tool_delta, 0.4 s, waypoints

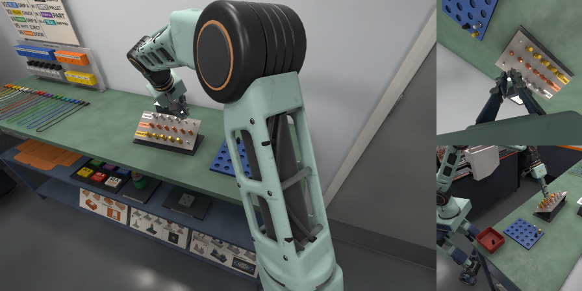R -132 397 633, 14 87 48, -78 39 -48, 13. Base. Camera 561, 0 66 75, 100 0 0

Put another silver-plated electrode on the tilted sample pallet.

R491511506501499500487 B500500500
